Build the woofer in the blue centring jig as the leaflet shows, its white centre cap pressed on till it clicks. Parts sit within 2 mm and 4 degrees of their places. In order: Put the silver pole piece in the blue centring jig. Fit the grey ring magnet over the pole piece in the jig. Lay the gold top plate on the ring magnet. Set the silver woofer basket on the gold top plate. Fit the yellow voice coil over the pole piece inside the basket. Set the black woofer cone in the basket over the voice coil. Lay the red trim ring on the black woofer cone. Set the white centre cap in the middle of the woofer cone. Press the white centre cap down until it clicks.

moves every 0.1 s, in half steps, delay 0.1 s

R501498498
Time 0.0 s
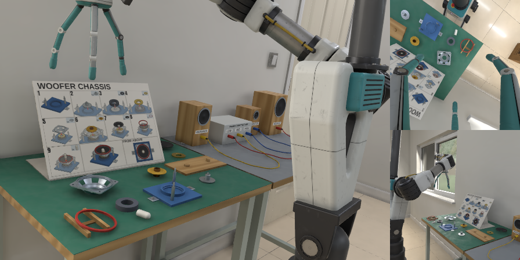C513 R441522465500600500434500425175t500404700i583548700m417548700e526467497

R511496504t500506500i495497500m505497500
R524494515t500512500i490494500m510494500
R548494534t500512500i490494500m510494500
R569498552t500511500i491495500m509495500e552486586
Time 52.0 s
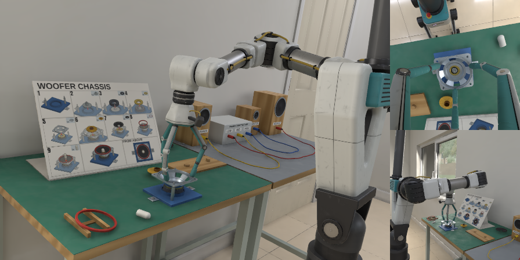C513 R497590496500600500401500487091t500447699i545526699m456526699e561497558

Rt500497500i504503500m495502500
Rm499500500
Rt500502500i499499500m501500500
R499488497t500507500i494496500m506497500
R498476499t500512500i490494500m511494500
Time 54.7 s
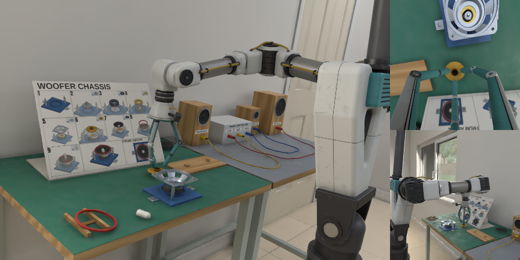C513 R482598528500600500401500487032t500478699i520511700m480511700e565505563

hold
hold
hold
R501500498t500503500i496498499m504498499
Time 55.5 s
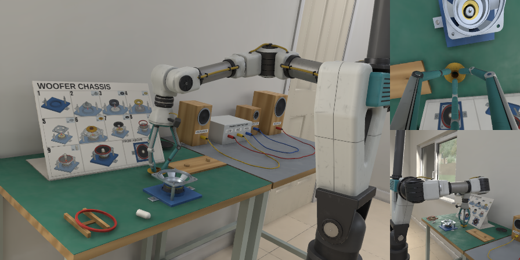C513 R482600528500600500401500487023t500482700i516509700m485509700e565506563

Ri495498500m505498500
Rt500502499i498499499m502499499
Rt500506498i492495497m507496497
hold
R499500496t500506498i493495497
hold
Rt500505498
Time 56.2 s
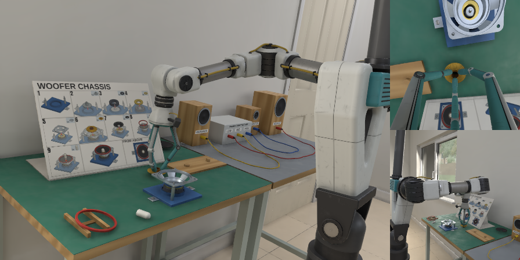C513 R482600528500600500401500487017t500485699i513508699m487507699e565506563

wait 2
R501484496
R502468494
R504444489
R511428474
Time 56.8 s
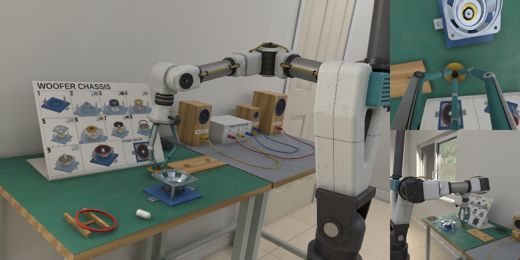C513 R482597528500600500401500487017t500485699i513508699m487507699e565505563

R523422451e509452499
R535426425
R546444406
R550462394
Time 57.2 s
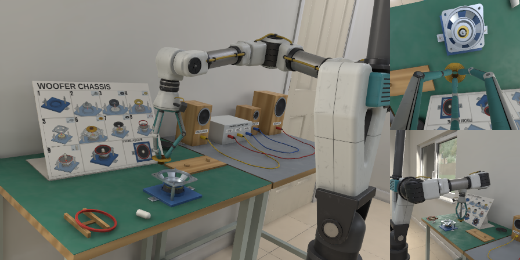C513 R486585520500600500401500487017t500485699i513508699m487507699e566497562

R551484391
R550502394e486488487
R542520411
R531534435
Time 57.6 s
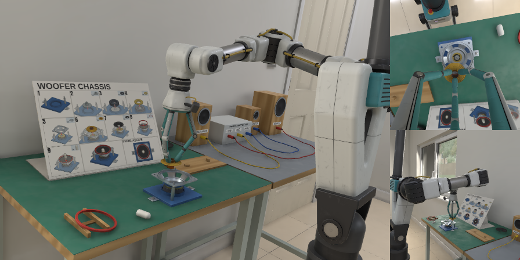C513 R494583502500600500401500487017t500485699i513508699m487507699e564494560

R518540460
R509538480498500499500
R503524492
hold
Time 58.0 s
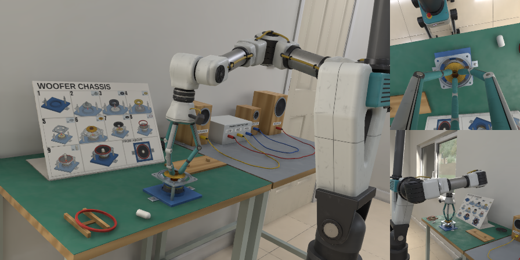C513 R497589496500600500401500487017t500485699i513508699m487507699e561496558

hold
hold
hold
R500500500497500503500
R504504501493500508500
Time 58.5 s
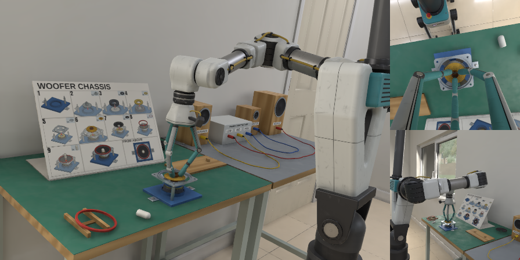C513 R497590496500600500401500487017t500485699i513508699m487507699e561497558

R504506501490500509500
R504508501493500508500
R503510499
R501510498
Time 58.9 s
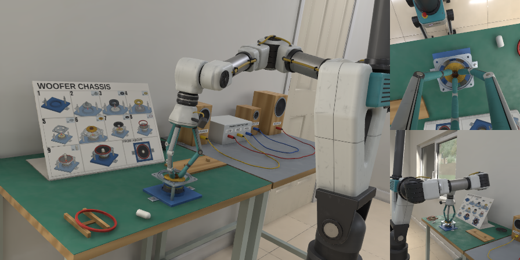C513 R498592496495600495401495487017t500485699i513508699m487507699e565499562

R501510498
R499510497
R499510497
R499496497i495495498
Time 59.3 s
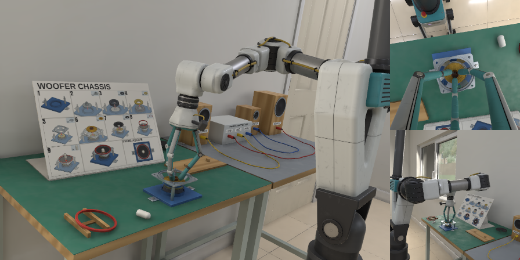C513 R498594496495600495401494487017t500485699i513507699m487507699e565500562

hold
hold
hold
hold
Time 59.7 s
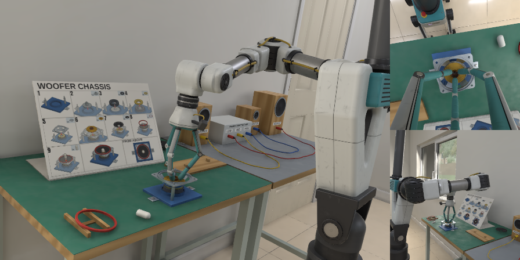C513 R498593496495600495401494487017t500485699i514507699m488507699e565500562

hold
Ri493496498m506496498
R499500496
R499504496
R499506496
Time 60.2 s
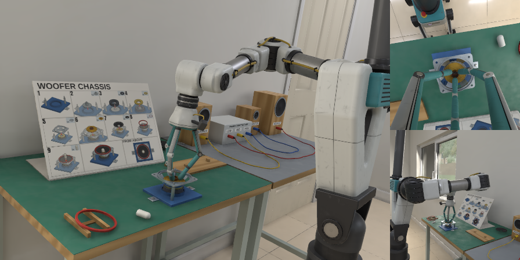C513 R498593496495600495401494487017t500485699i514507699m488507699e565500562

R499506496
R499504496
hold
hold
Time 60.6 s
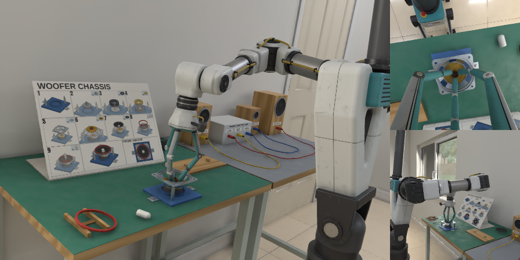C513 R497594496495600495401494487017t500485699i513507699m487507699e565501562

Ri494497498
Rt500502499i497498499m503498499
Rt500499500i501500500m499500500
Ri501500500
Rt500498500i502501500m499501500
Rt500498500i502501500m498501500
Rt500496500i503502500m497502500
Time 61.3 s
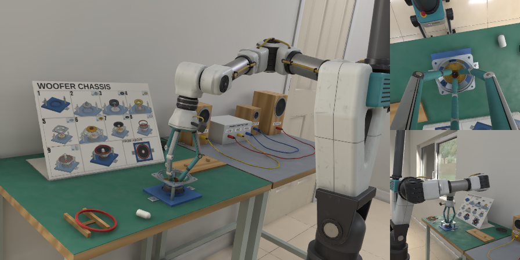C513 R497594496495600495401494487020t500483699i515508699m485508700e565501562

Rt500495500i503502500m496503500
hold
Rm499501500
Rt500498501
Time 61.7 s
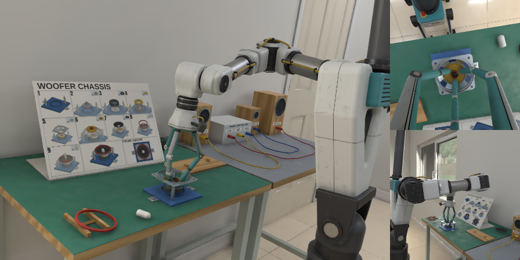C513 R497594496495600495401494487029t500479699i518510700m482510699e565501562

R501490498
R500476500
R500464513t500500501
R501458534t500501500i501501500m499501500
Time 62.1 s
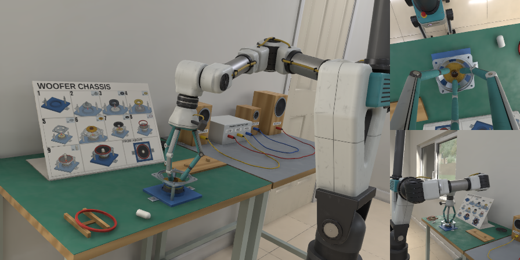C513 R497591496495600495401494487030t500477700i518510700m482510699e565500562

R502462566501500498500t500495500i506503500m494503500
R500466596t500489499i510506500m489506500
R502474615503500499500t500484500i514508500m486508500e563488537
R503478626503500499500t500484500i515509500m485509500
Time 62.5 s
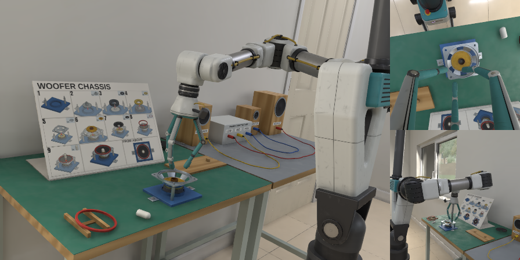C513 R497586510495600495401495487053t500466700i528516700m471516700e574497568

R503484630503500497500t500483500i515509500m485509500
R501486630t500483500i515509500m485509500
R501490632t500484500i514508500m486508500
R503492630503500499500e544502520
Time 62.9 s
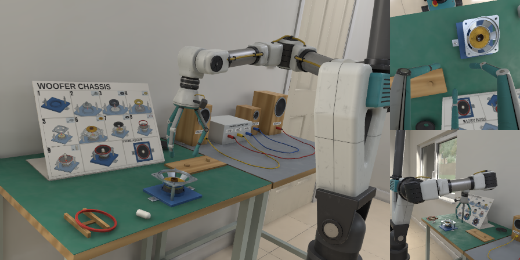C513 R498584533497600496401496487097t500444700i547527700m453527700e584497573

R502494632
R502496632504500499500i502501500
R502498632505500498500
R503502630
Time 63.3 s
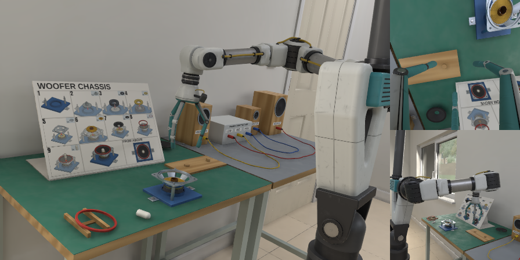C513 R498583553497600497401497487107t500440700i552530700m448530700e589498575

R501502632
R503504630503500499500e505510504
R501506632
R501508630504500499500
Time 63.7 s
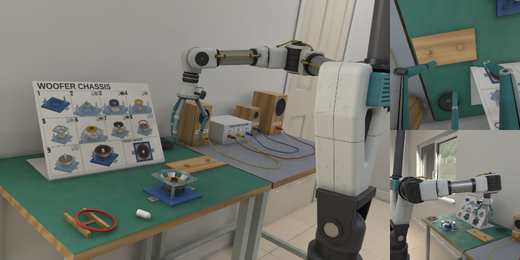C513 R499584576498600497401498486107t500440700i552530700m448530700e592500576

R501512630
R504518628505500498500
R503526620
R503532607
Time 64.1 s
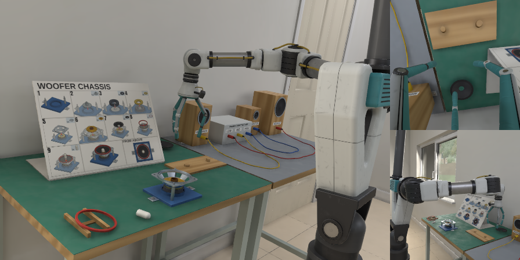C513 R499587599499600499401499486107t500440700i552530700m448530700e589503576

R503536577
R502538547e472524490
R500530519e484516492
R501516504
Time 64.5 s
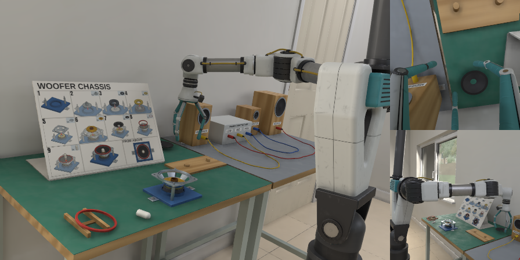C513 R499593612500600499401500486107t500440700i552530700m448530700e584508574

hold
hold
hold
hold
hold
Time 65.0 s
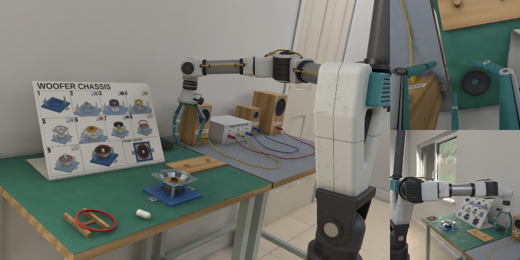C513 R499595612500600500401500486107t500440700i552530700m448530700e583509574

R501496496
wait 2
R501496496 B501501500
B508508500
B518519500
B527530500
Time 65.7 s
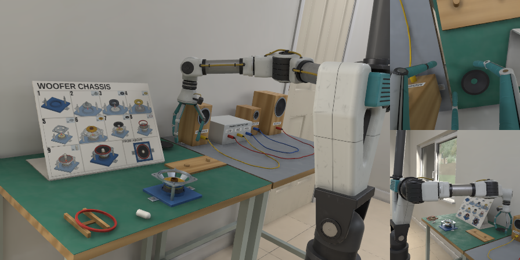C513 R497595613499600500401499486107t500440700i552530700m448530700e582509574

B530534501
B528530501
B519519500
hold
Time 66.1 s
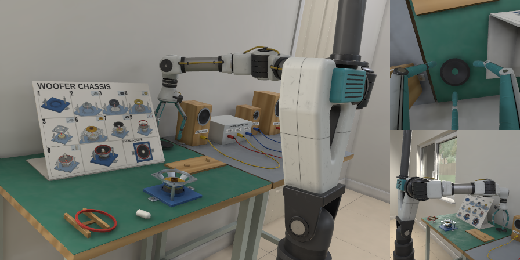C513 R477595609500600500401500486107t500440700i552530700m448530700e564509571

hold
hold
hold
hold
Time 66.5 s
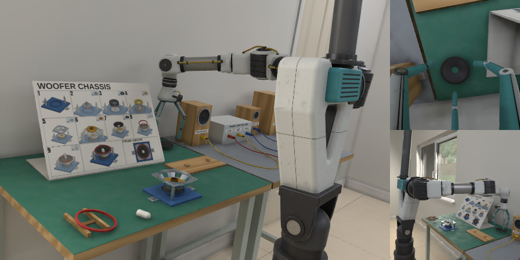C513 R479595611499600500401499486107t500440700i552530700m448530700e563509572

hold
hold
hold
hold
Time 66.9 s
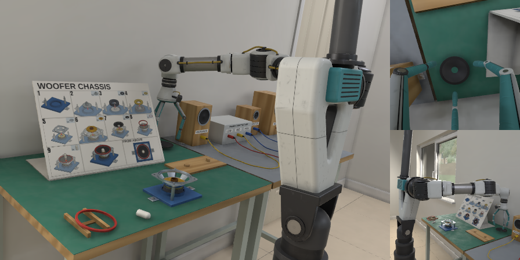C513 R478595610500600500401500486107t500440700i552530700m448530700e562509572

hold
R502508501
R501520503
R501532503
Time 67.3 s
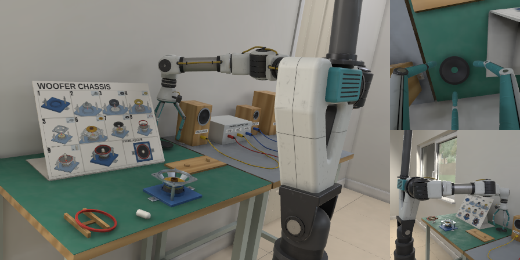C513 R478596610500600500401500486107t500440700i552530700m448530700e562510572

R500534500
R501526498
R501516496
hold
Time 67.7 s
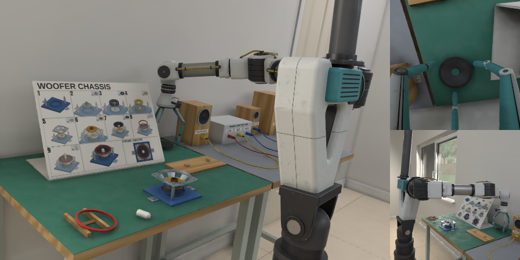C513 R478602611500600500401500486107t500440700i552530700m448530700e561513571

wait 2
Rt500502500i498499500m502499500
Rt500504500i496498500m504498500
Rt500504500
Rt500504500i496498500m504498500
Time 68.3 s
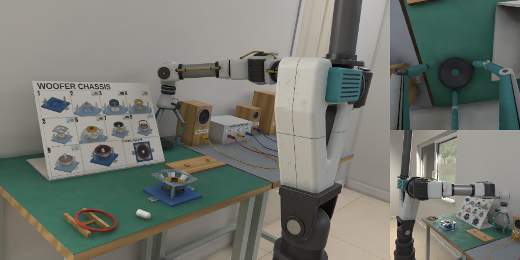C513 R478602611500600500401500486103t500442700i551529700m450529700e561513572

Rt500504500i496498500m504498500
Rt500505500i496498500m504498500
Rt500505500i496498500m504497500
Rt500505500i496498500m504497500
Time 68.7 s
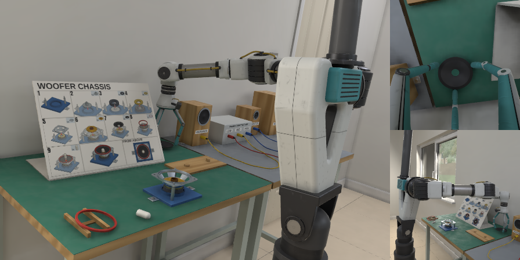C513 R478602611500600500401500486093t500447700i546527700m455526700e561513572

Rt500505500i500500499m500500499
Rt500503499i495497499m505498499
Rt500506499i491494499m510495499
hold
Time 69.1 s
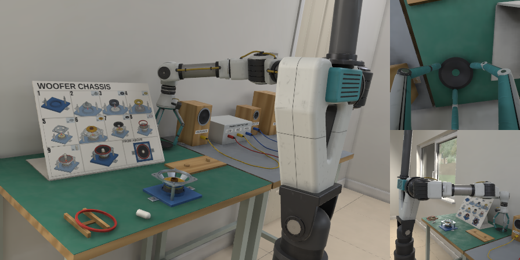C513 R478602611500600500401500486085t500452699i543525699m457525699e561513572

Rt500507500i491495500m509494500
R501500498
hold
hold
hold
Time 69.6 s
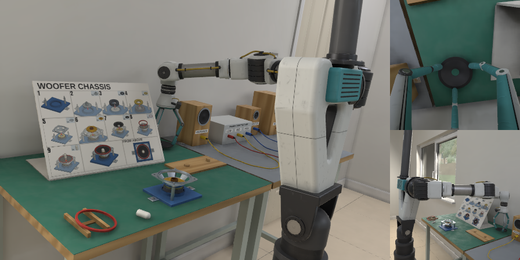C513 R478602611500600500401499486080t500456699i542523699m459523699e561513571

R501484496
R505468493501502498500
R512448477
R523436457e543462515
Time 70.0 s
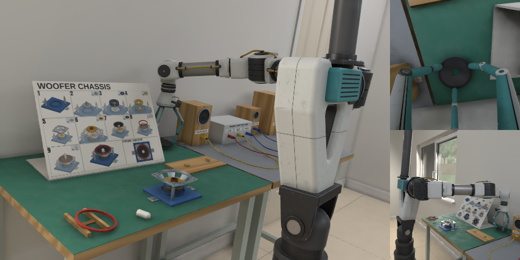C513 R478599611500600500401500487080t500455699i541523699m459522699e561512572

R540438429500502500500e568456524
R550444405e582456525
R555456386500502500500e583466523
R556464377500502500500e574474518
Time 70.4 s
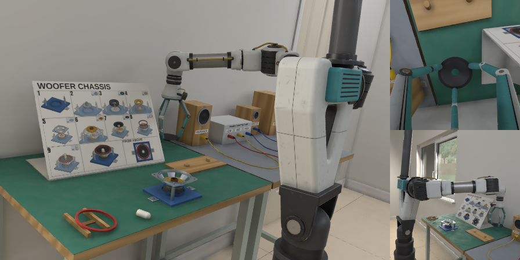C513 R485589599500600501401500488080t500455699i541523699m459522699e572505575

R552474374498504499500e559480512
R547478372
R544482369
R538484367498502499500
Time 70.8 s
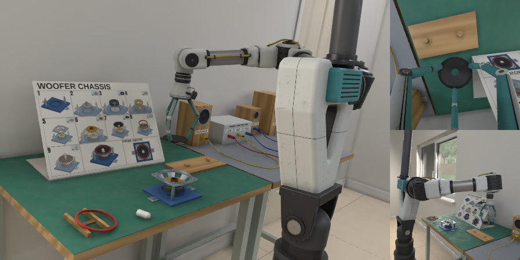C513 R493585578499600501401500490080t500455699i541523699m459522699e584500578

R534486366e511488500
R530488366499504497500e501488498
R524492364e489484496
R518492362498504499500
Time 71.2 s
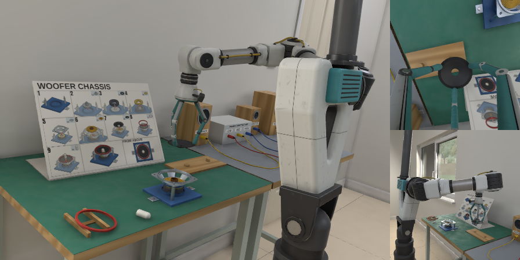C513 R499583553500600501400500491080t500455699i541523699m459522699e586497578

R515496361
R508498361
R504500362498502499500
R498500361e426488476
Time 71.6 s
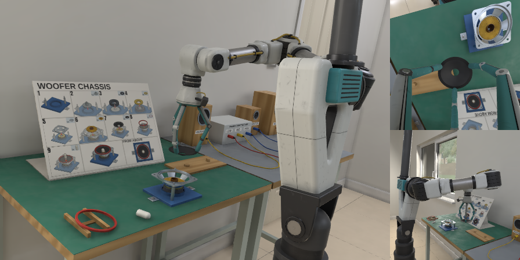C513 R501583533500600501400500493080t500455699i541523699m459522699e581495576

R493502362500504500500
R491504363
R488508371
R485512387498502499500
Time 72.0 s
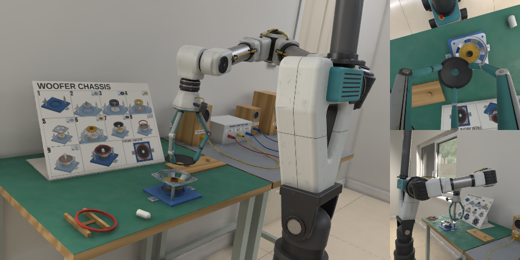C513 R500584507500600501400500495080t500455699i541523699m459522699e563493570

R487516415
R491520446
R497516473
hold
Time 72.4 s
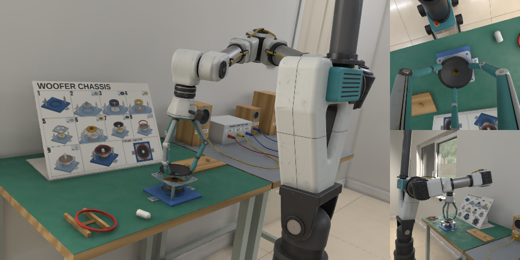C513 R498587496500600501400500495080t500455699i541523699m459522699e554494566

hold
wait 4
R499500497
hold
hold
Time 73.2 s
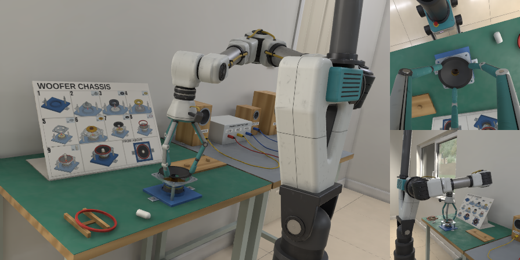C513 R498587496500600500400500495080t500455699i541523699m459522699e554495566

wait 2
R499502496
R499508496
R499512497e498504499
R501512498
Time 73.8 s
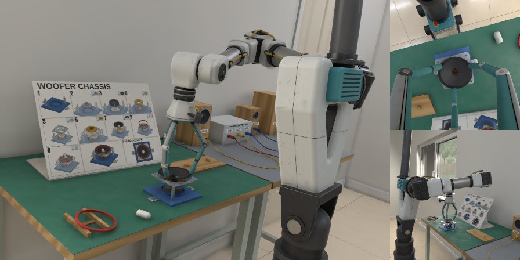C513 R498588496500600500400500495080t500455699i541523699m459522699e553496565

R501512498
R501510498
R501508498
R501498498
